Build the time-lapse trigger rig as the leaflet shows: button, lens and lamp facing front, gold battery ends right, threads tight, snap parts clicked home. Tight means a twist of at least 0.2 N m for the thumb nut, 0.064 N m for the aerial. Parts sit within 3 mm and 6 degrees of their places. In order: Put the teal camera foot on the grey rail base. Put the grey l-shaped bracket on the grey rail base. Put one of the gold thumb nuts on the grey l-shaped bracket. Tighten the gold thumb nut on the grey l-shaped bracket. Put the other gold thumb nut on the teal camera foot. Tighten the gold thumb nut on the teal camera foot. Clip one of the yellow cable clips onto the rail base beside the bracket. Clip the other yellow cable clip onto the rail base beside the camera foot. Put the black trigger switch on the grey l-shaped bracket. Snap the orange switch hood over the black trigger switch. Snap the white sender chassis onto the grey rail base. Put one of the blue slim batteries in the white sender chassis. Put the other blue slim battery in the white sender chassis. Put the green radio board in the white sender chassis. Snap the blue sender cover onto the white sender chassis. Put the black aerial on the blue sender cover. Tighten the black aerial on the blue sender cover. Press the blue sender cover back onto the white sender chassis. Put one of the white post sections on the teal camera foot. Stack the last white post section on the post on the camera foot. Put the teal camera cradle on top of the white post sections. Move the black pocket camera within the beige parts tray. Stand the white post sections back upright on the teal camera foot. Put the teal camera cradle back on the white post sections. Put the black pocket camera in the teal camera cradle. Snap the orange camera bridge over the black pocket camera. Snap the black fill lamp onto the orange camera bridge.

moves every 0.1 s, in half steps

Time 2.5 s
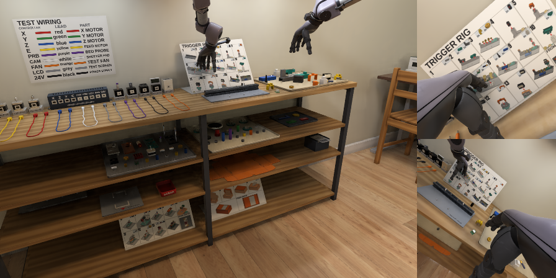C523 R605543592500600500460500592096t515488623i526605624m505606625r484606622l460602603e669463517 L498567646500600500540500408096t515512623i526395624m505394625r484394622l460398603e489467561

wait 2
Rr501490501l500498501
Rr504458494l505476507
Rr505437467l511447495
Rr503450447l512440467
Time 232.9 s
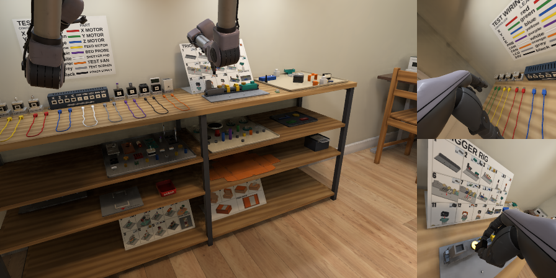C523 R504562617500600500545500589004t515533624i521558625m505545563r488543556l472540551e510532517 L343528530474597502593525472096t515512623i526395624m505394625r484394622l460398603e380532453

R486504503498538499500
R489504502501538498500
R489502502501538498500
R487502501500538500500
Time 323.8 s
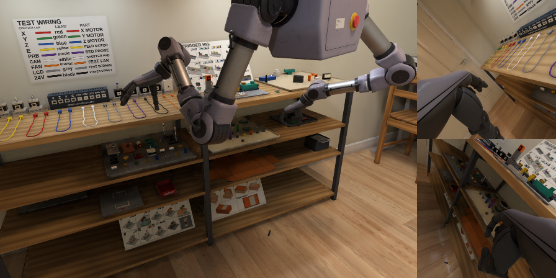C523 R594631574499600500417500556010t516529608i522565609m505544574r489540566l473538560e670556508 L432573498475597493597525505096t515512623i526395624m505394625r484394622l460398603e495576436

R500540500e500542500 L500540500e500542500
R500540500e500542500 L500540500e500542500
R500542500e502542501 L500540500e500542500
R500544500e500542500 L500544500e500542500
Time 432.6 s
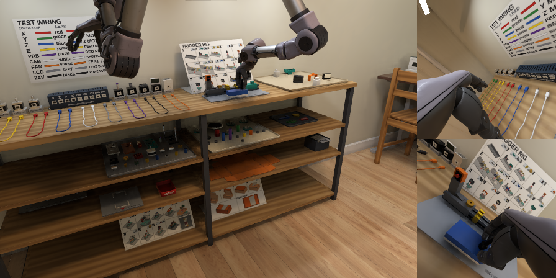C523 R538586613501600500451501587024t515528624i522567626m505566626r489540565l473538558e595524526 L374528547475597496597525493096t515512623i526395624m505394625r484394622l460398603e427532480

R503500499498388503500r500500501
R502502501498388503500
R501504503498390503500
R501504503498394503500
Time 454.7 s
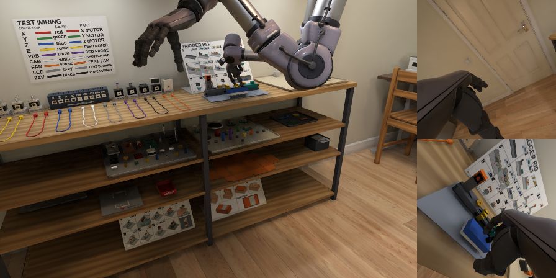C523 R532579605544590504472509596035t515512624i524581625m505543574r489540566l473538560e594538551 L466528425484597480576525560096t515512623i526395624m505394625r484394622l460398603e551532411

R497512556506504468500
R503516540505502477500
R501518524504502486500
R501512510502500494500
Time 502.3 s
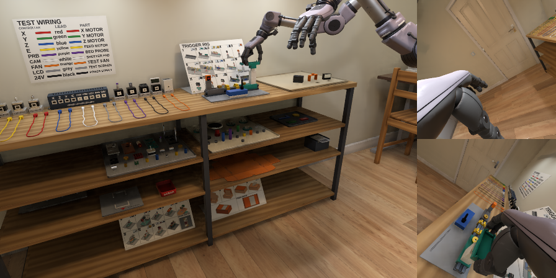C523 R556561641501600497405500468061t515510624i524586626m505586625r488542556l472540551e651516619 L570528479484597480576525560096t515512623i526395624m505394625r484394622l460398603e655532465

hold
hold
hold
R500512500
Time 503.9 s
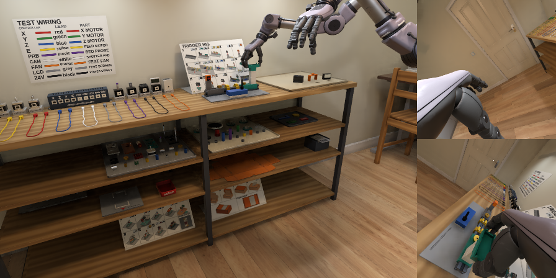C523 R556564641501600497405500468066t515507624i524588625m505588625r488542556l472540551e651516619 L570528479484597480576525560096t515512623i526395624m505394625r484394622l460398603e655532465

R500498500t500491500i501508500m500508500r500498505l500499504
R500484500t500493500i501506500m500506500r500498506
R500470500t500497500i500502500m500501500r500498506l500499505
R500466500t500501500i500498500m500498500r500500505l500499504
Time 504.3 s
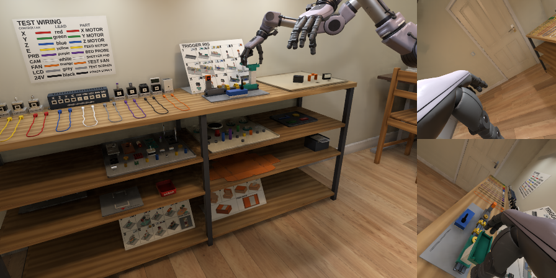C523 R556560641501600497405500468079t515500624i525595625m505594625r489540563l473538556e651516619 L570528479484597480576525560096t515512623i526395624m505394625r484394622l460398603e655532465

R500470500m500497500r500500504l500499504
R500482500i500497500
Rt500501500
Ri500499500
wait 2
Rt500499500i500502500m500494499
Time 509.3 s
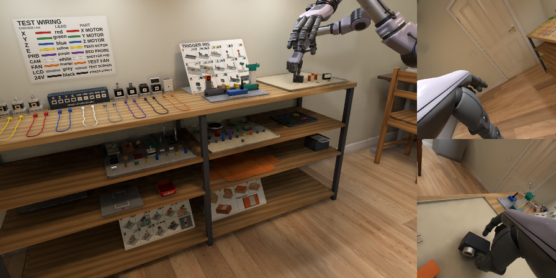C523 R629590681500600500434500425027t515517624i523575625m505544574r489540566l473538560e701513655 L570528479484597480576525560096t515512623i526395624m505394625r484394622l460398603e655532465

R500506500
hold
hold
R500500500500504500500t500502500i500499500
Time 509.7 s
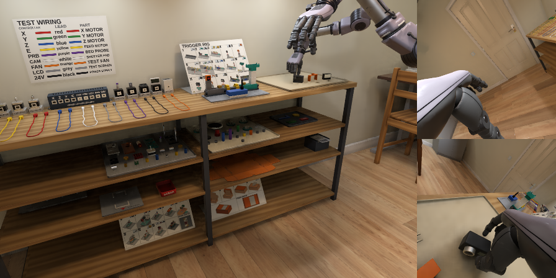C523 R629590682500600500434500425027t515517624i523575625m505544574r489540566l473538560e701513655 L570528479484597480576525560096t515512623i526395624m505394625r484394622l460398603e655532465

R500500500500506500500t500505500i500496500
Rt500509500i499493500
Rt500511500i499490500
Rt500510500i499489500
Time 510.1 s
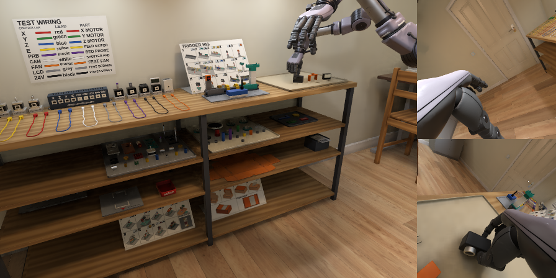C523 R629590682500600500432500427014t515527624i522567625m505544574r489540566l473538560e702513655 L570528479484597480576525560096t515512623i526395624m505394625r484394622l460398603e655532465

Rt500503500i500495500
Rt501507498i500492497m500500499r500500499l500500499
R500498500t502518494i499482493m500500497r500500497l500500497
R500480500t503526490i498476489
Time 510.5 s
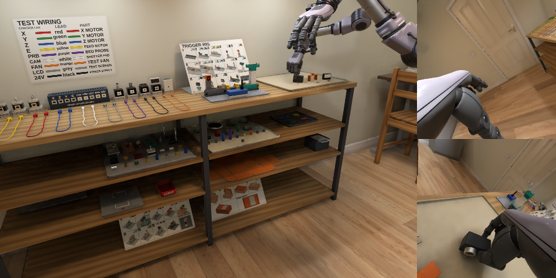C523 R629589681500600500432500427011t514528624i522565625m505544572r489540564l473538558e702513655 L570528479484597480576525560096t515512623i526395624m505394625r484394622l460398603e655532465

R498462499500504500500t503525491i498477490m500500497r500500497l500500497
R490462489500514500500t505526491i498474489m500500497r500500497l500500498
R482468472500522500500m500500497l500500498
R476476460500530500500m500500497r500500497l500500498
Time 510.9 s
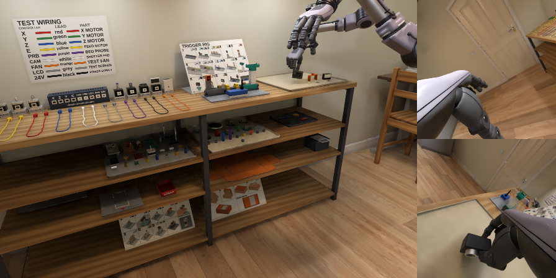C523 R627582678500600501424501435010t512529624i522564625m505544568r489540561l473538555e709511657 L570528479484597480576525560096t515512623i526395624m505394625r484394622l460398603e655532465

R473478457500536500500m500500497l500501498
R473478457499538502500m500500497r500501497l500501498
R470478454499538502500
R468478458499538502500t507526490m500500497r500501498l500501498
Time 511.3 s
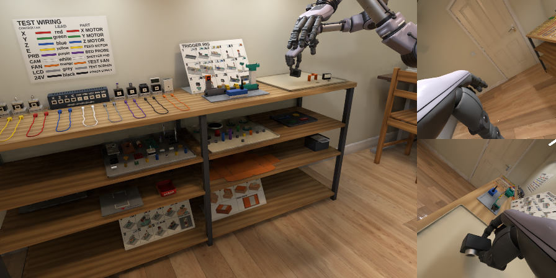C523 R620577668500600500409500459010t512529624i522564625m505544565r488541558l473539553e716513654 L570528479484597480576525560096t515512623i526395624m505394625r484394622l460398603e655532465

R467478462499538502500
R468478465500538500500
R465478466500538500500t507526491m500501499r500501499l500501499
R460478469500538500500
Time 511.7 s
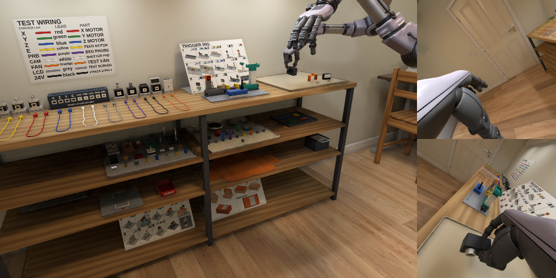C523 R613573661500600500401500485011t513529624i522564625m505544563r488542556l472540551e716520646 L570528479484597480576525560096t515512623i526395624m505394625r484394622l460398603e655532465

R460480474500538500500
R459480476500538500500
R458478477500538500500
R454478482500538500500
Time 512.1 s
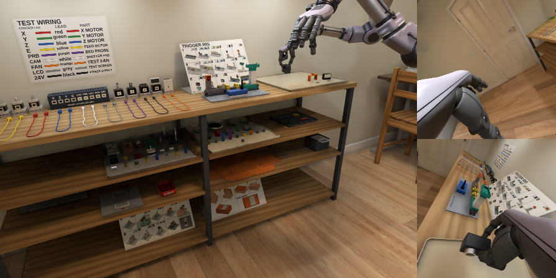C523 R604568656500600499401500514011t514529624i522564625m505545563r488542556l472540551e707529633 L570528479484597480576525560096t515512623i526395624m505394625r484394622l460398603e655532465

R455480485501538498500
R455480485501538498500
R452478486501538498500
R452478486501538498500
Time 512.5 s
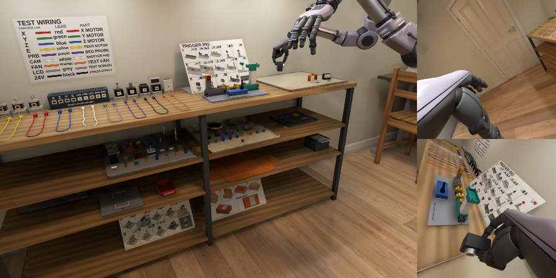C523 R595564653500600499409500541011t514529624i522564625m505545563r488542556l472540551e693534620 L570528479484597480576525560096t515512623i526395624m505394625r484394622l460398603e655532465

R452478486500538500500
R454480487500536500500
R454480487501538498500
R452478486501538498500
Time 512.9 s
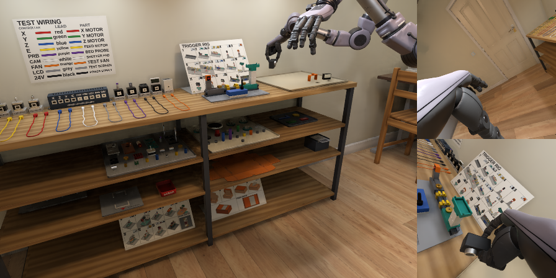C523 R585559650500600499424501565011t514529624i522564625m505545563r488542556l472540551e678533608 L570528479484597480576525560096t515512623i526395624m505394625r484394622l460398603e655532465

R453478484500536500500
R454478487501536498500
R454478487501538498500t507526490r500501500
R454478487500538500500
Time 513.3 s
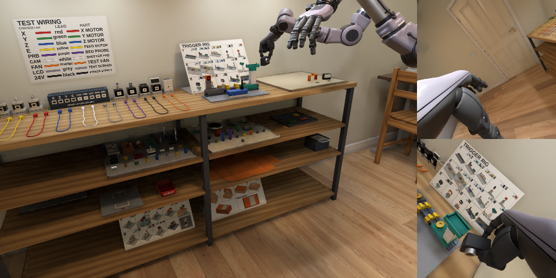C523 R575555647500600499445501583011t514529624i522564625m505545563r488543556l472540551e664528601 L570528479484597480576525560096t515512623i526395624m505394625r484394622l460398603e655532465

R454480487500538500500
R452478486501538498500
R454478487501536498500
R454480487500536500500
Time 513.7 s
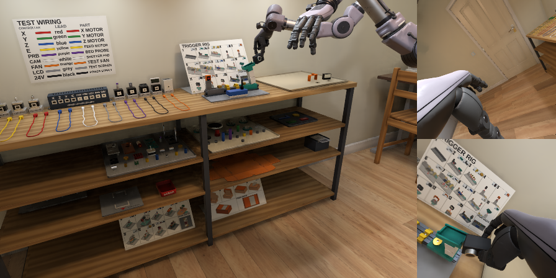C523 R565550645501600499470501595011t514529624i522564625m505545563r488543556l472540551e650520597 L570528479484597480576525560096t515512623i526395624m505394625r484394622l460398603e655532465

R458484487502534501500
R470498490502524501500
R484512495499512502500
R494514498
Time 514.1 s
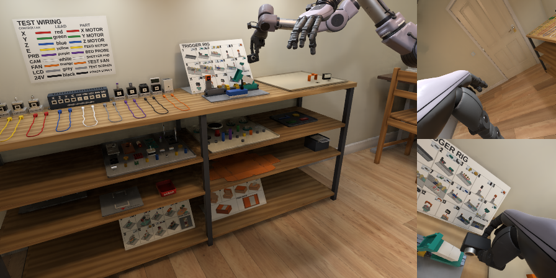C523 R560551643500600499485501599011t515529624i522564625m505545563r488543556l472540551e642512596 L570528479484597480576525560096t515512623i526395624m505394625r484394622l460398603e655532465

hold
hold
hold
hold
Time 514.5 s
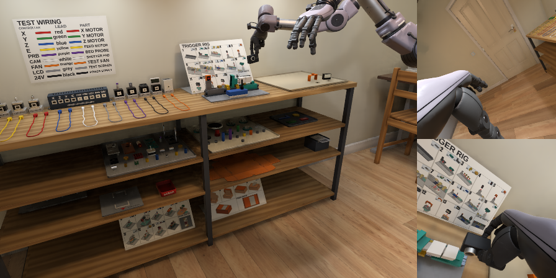C523 R560551643500600499485501599011t515529624i522564625m505545563r488543556l472540551e642512596 L570528479484597480576525560096t515512623i526395624m505394625r484394622l460398603e655532465

R502500501501502503500
R502500501498502506500
R500500500497502508500
R500500500498502506500
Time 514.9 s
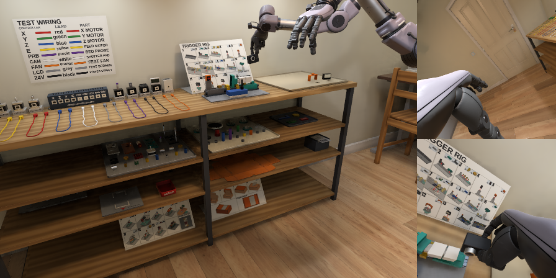C523 R560551643497600498486501599011t515529624i522564625m505545563r488543556l472540551e643513596 L570528479484597480576525560096t515512623i526395624m505394625r484394622l460398603e655532465

R502500501498502506500
R502500501497502508500
R501500503497504508500
R499500502497504508500
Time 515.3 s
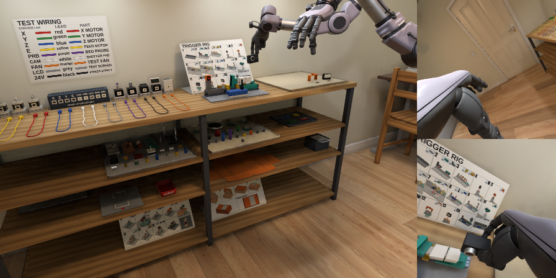C523 R560551643491600497488502599011t515529624i522564625m505545563r488543556l472540551e644515596 L570528479484597480576525560096t515512623i526395624m505394625r484394622l460398603e655532465

R500502500498502506500
R503504499497502505500
hold
R499500502
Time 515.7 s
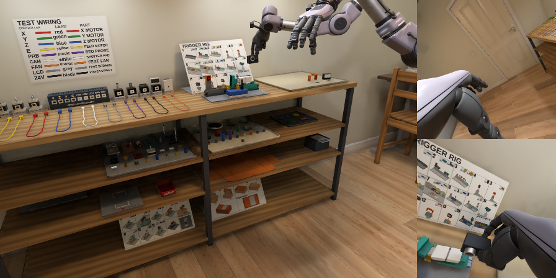C523 R560552643488599495489504599011t515529624i522564625m505545563r488543556l472540551e646516596 L570528479484597480576525560096t515512623i526395624m505394625r484394622l460398603e655532465

hold
hold
R502500501501498503500
R503500502501498506500
R505502503500498507500
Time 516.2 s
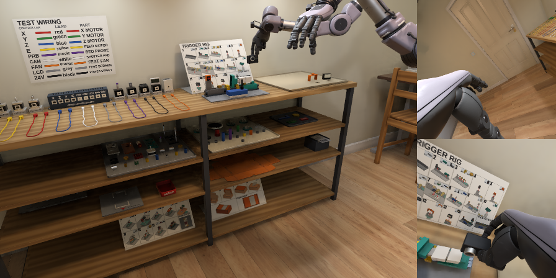C523 R560552643486599495488503599011t515529624i522564625m505545563r488543556l472540551e647517596 L570528479484597480576525560096t515512623i526395624m505394625r484394622l460398603e655532465

R505500503498498506500
hold
hold
hold
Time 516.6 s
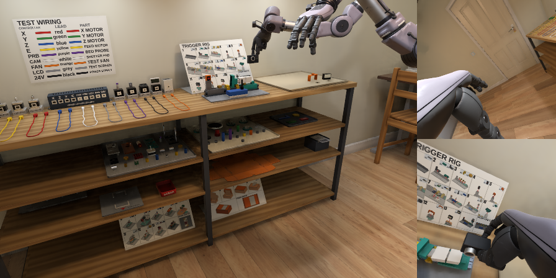C523 R560552644483598494487503599011t515529624i522564625m505545563r488543556l472540551e648518596 L570528479484597480576525560096t515512623i526395624m505394625r484394622l460398603e655532465

R502500501498500503500
R504502500497500505500
R504504500
R500504500
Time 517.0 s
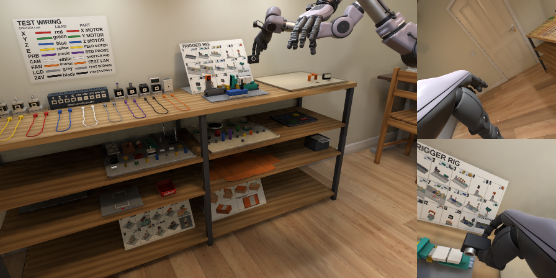C523 R561552644481598493487505599011t515529624i522564625m505545563r488543556l472540551e650520596 L570528479484597480576525560096t515512623i526395624m505394625r484394622l460398603e655532465

R497504501
R499506502
hold
hold
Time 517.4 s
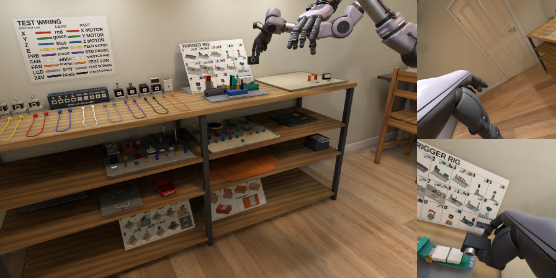C523 R561554644481598493487505599011t515529624i522564625m505545563r488543556l472540551e650520597 L570528479484597480576525560096t515512623i526395624m505394625r484394622l460398603e655532465

hold
R501508498
R501514498
R503518499
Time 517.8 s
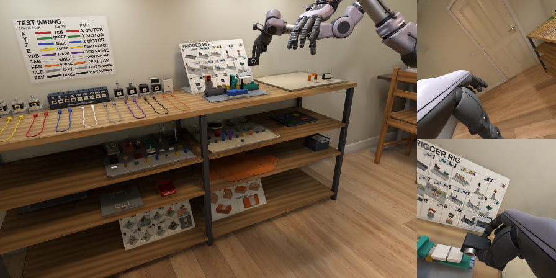C523 R561556644481598493487505599011t515529624i522564625m505545563r488543556l472540551e650520596 L570528479484597480576525560096t515512623i526395624m505394625r484394622l460398603e655532465

R502514501
hold
R500502500
hold
hold
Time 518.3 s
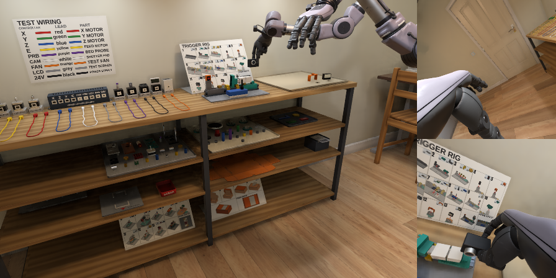C523 R561557644481598493487505599011t515529624i522564625m505545563r488543556l472540551e651520597 L570528479484597480576525560096t515512623i526395624m505394625r484394622l460398603e655532465

R519508508
R540518516
R566532526
R581538533502500501500
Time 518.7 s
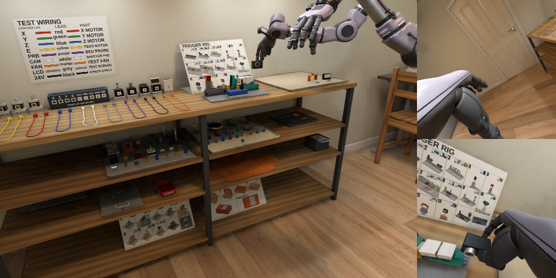C523 R569561647481598493487504599011t515529624i522564625m505545563r488543556l472540551e658525598 L570528479484597480576525560096t515512623i526395624m505394625r484394622l460398603e655532465

R590542537
R594544539
R594544539
R594544539
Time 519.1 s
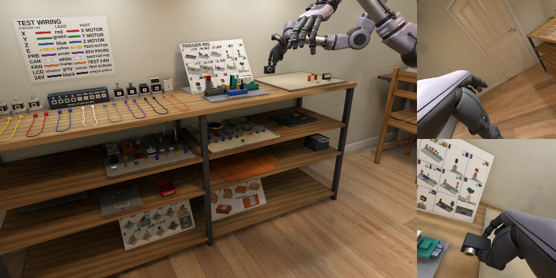C523 R588570655481598494487504599011t515529624i522564625m505545563r488543556l472540551e677534603 L570528479484597480576525560096t515512623i526395624m505394625r484394622l460398603e655532465

R596544539503500499500
R592542538
R590542537
R583540534
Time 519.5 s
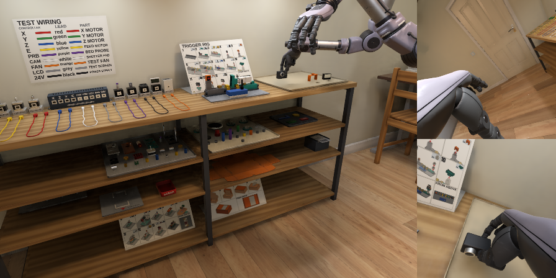C523 R608579663481598495487502599011t515529624i522564625m505545563r488543556l472540551e698537611 L570528479484597480576525560096t515512623i526395624m505394625r484394622l460398603e655532465

R557540523
R525536509
R506524502
hold
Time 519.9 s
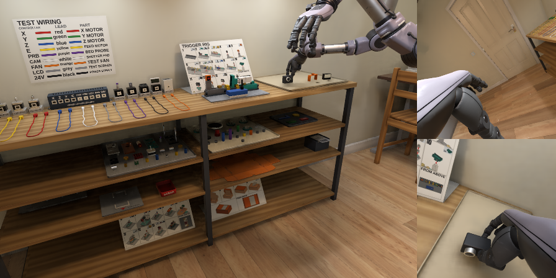C523 R616587666481598495487503599011t515529624i522564625m505545563r488543556l472540551e705536613 L570528479484597480576525560096t515512623i526395624m505394625r484394622l460398603e655532465

hold
hold
R500506500
R500512500
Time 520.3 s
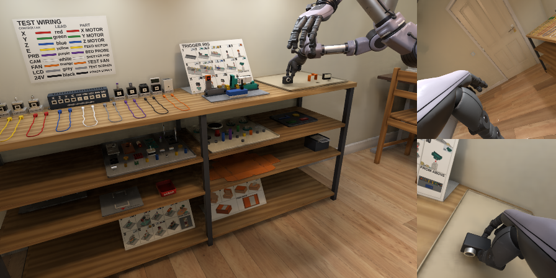C523 R616587666481598495487502599011t515529624i522564625m505545563r488543556l472540551e705536613 L570528479484597480576525560096t515512623i526395624m505394625r484394622l460398603e655532465

R500514500
R500514500
hold
R500502500
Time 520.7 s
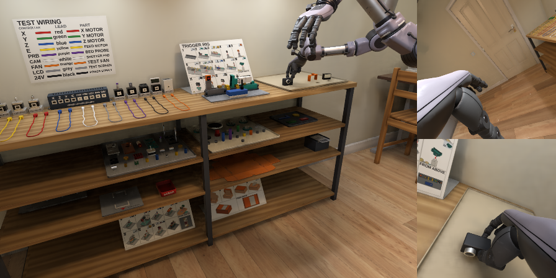C523 R616590666481598495487502599011t515528624i522564625m505545563r488543556l472540551e705537613 L570528479484597480576525560096t515512623i526395624m505394625r484394622l460398603e655532465

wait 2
Rt503514496i499487496
Rt500499500i500499500
Ri500501500
hold
Rt501500500i500501500
hold
Rt500495500i500505500m500500501
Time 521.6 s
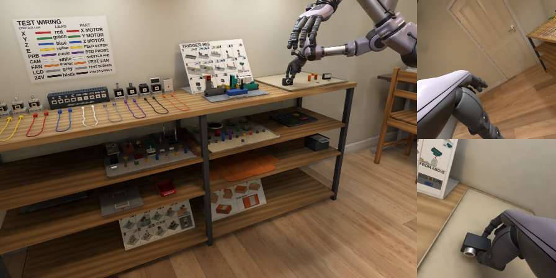C523 R616590666481598495487502599015t515526624i522567625m505545563r488543556l472540551e705537613 L570528479484597480576525560096t515512623i526395624m505394625r484394622l460398603e655532465

Rt500490500i501510500m500499505r500498504l500499504
Rm500498507r500499505l501497505
Rt500495500i500504500m500499507r500499505l501498506
Rt500499500m500500506r500499505l500499505
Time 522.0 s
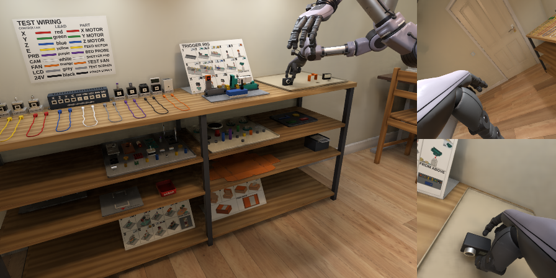C523 R616590666481598495487503599028t515517624i523576625m505543570r488542561l473538557e705537613 L570528479484597480576525560096t515512623i526395624m505394625r484394622l460398603e655532465

Rm500501504r500499504
Rm500500503r500499504l500500502
Rr500499502
Rm500500501
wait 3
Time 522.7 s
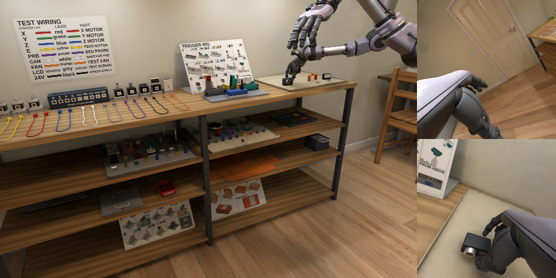C523 R616590666481598495487503599028t515517624i523576625m505543574r489540566l473538559e705537613 L570528479484597480576525560096t515512623i526395624m505394625r484394622l460398603e655532465

R500488500
R500468500
R498448503504496498500
R496434507512488493500
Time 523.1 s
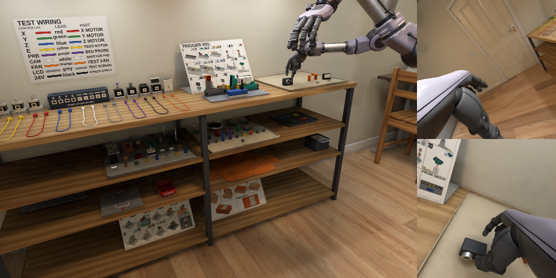C523 R616582666482598497485500599028t515517624i523576625m505543574r489540566l473538559e706536614 L570528479484597480576525560096t515512623i526395624m505394625r484394622l460398603e655532465

R493430510518482488500
R491436511520478484500
R490444512522476481500
R491450513522476481500
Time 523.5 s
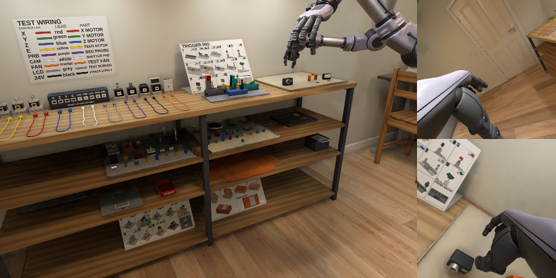C523 R615569669494599510468489594028t515517624i523576625m505543574r489540566l473538559e703536615 L570528479484597480576525560096t515512623i526395624m505394625r484394622l460398603e655532465

R491458513520476480500
R491466513520476480500
R491476511519476479500
R492484512520476477500
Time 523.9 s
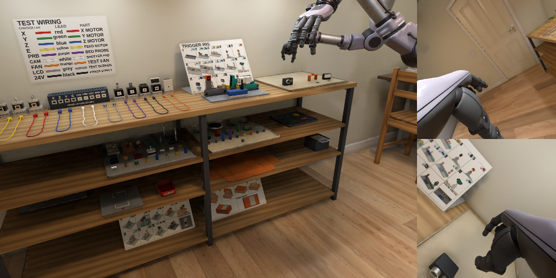C523 R614563672504597522452482586028t515517624i523576625m505543574r489540566l473538559e700536615 L570528479484597480576525560096t515512623i526395624m505394625r484394622l460398603e655532465

R491494513518476476500
R491498513516476475500
R491500513516478475500
R492502512516478475500
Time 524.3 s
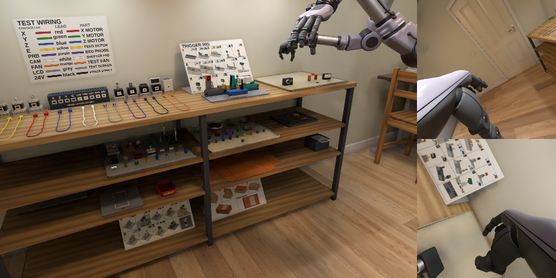C523 R612562676519591538433483572028t515517624i523576625m505543574r489540566l473538559e696536615 L570528479484597480576525560096t515512623i526395624m505394625r484394622l460398603e655532465

R492502512515478474500
R491502513513478473500
R491502513513480473500
R492502512511480472500
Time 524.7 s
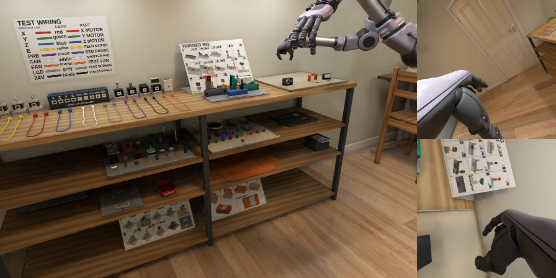C523 R611562679529581550420492559028t515517624i523576625m505543574r489540566l473538559e693535615 L570528479484597480576525560096t515512623i526395624m505394625r484394622l460398603e655532465

R493502510508484477500
R496502507506488483500
R498500503505494489500
hold
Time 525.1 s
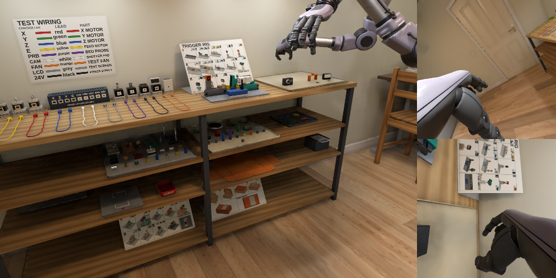C523 R610562681535575556415500553028t515517624i523576625m505543574r489540566l473538559e690535615 L570528479484597480576525560096t515512623i526395624m505394625r484394622l460398603e655532465

hold
hold
Rt500499501i500501501m500500501
Rt500493502i501509502m500501512
Rt500483501i502517501m500515534
